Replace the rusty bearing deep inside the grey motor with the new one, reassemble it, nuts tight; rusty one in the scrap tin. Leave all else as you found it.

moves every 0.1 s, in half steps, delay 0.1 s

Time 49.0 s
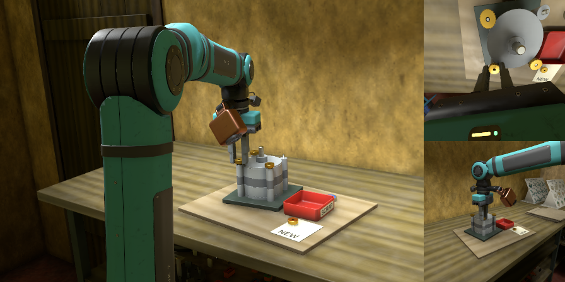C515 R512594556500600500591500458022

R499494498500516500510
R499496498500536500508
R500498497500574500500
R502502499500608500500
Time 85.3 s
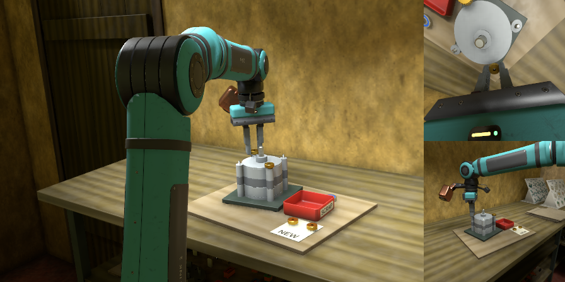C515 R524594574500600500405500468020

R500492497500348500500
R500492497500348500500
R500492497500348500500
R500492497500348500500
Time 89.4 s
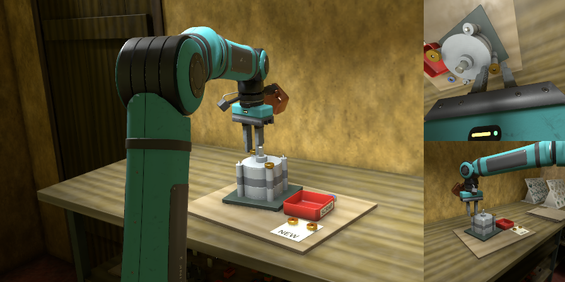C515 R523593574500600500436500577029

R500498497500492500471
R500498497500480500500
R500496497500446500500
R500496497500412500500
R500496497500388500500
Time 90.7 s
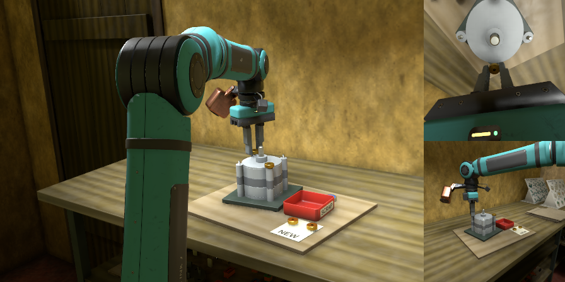C515 R524593574500600500415500447022

hold
hold
hold
R499492498500494500500
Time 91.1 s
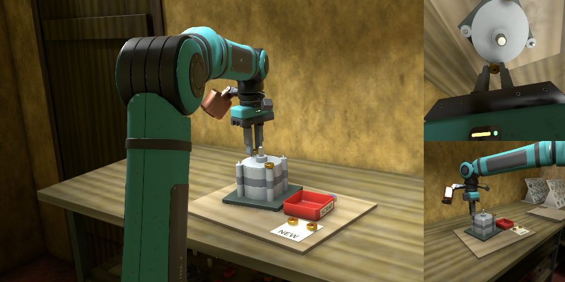C515 R524593574500600500419500442022

R499492498500480500500
R499492498500444500500
R499492498500408500500
R499492498500380500500
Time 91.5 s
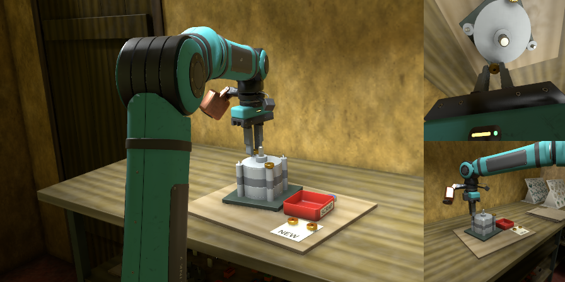C515 R524593574500600500425500433022

R499492498500368500500
R499492498500364500500
R499492498500362500500
R499492498500362500500
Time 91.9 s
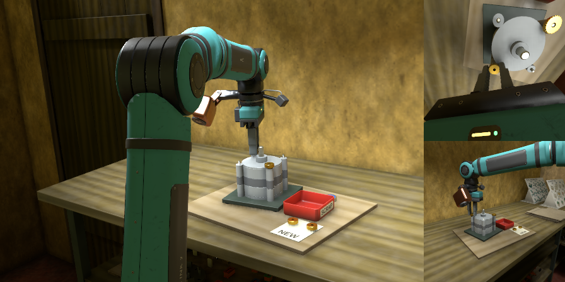C515 R524593574500600500494500400022

R499492498501368502500
R499492498501404502500
R500492497500444500500
hold
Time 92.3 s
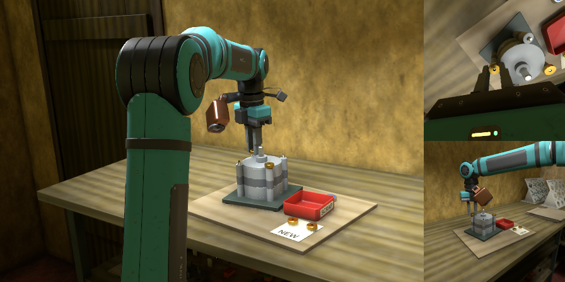C515 R524593574500600500556500417022

R500494497
hold
hold
R499476496500516500500
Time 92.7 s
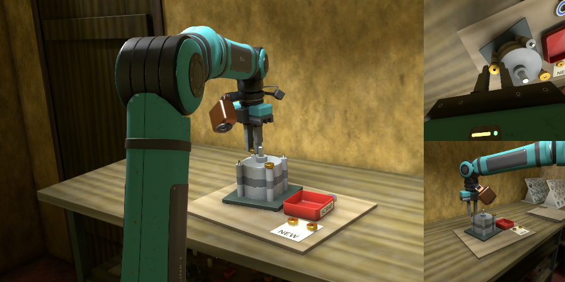C515 R523593574500600500561500421022

R501454489500534500500
R506432461501570502500
R509426428501602502500
R515438392501624502500
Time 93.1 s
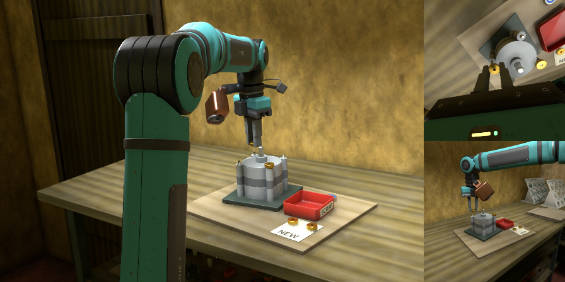C515 R524586572500600500541500409022

R516460369500634500500
R520484355500636500500
R519502351500638500500
R519516351500638500500
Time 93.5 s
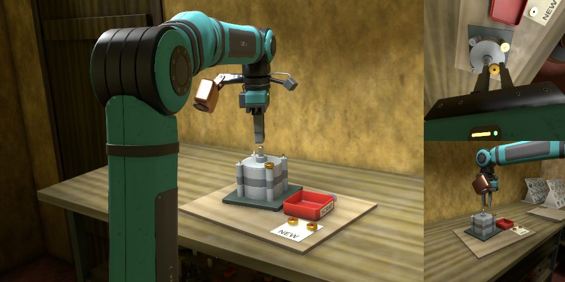C515 R526580552500600500470500405022

R517526352500640500500
R517542355500640500500
R518558362500640500500
R516578375500638500500
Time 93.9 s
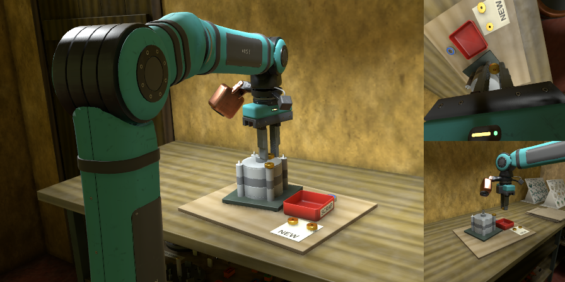C515 R530586526500600501408500461022

R513594390500638500500
R509608413499638498500
R506612437499636498500
R504604459499618498500
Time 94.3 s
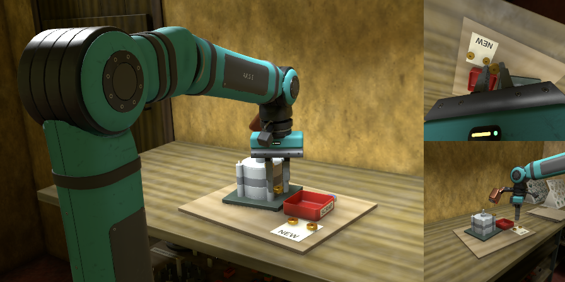C515 R532603511500600500407500536022

R502590475500590500500
R499570487500556500500
R499552493
R499534496
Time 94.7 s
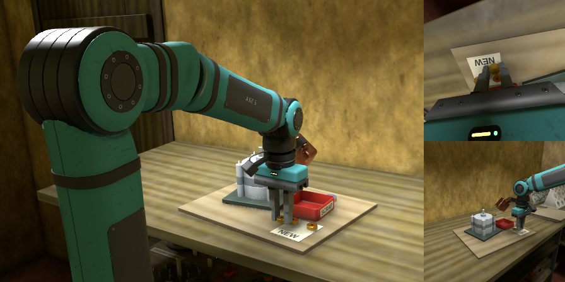C515 R532616508499600500428500570022

R499522498
hold
R499504498
hold
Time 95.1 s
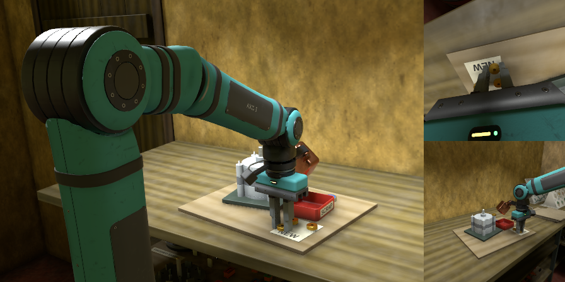C515 R532618508500600500429500571022

hold
R499502498500500500510
R499502498500500500509
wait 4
R499486498500502500500
